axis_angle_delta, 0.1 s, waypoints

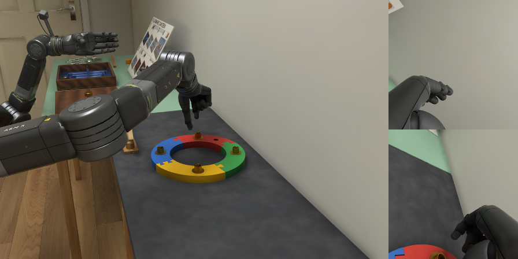R 726 -123 878, 14 2 -99, 71 69 12, 31, tips 15 15 124, 15 78 125, 6 43 74, -10 40 66, -22 39 60. L 568 202 1072, 29 -95 9, -96 -29 -2, 96, tips 15 12 123, 21 -106 124, 4 -106 125, -13 -107 122, -28 -104 102. Camera 244 -996 1255, 45 81 -38, 87 -49 0

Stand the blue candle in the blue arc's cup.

right position: -2.8 1.5 1.4; rotation: 0.49 -0.26 -0.83 3.7; gripper: 1.8; thumb: 0.0 0.9 0.0; index: 0.0 -1.1 0.0; middle: 0.0 0.0 0.0; ring: 0.0 0.0 0.0; little: 0.1 0.0 -0.1
left position: 0.0 0.0 0.0; rotation: 0.63 -0.76 0.15 0.1
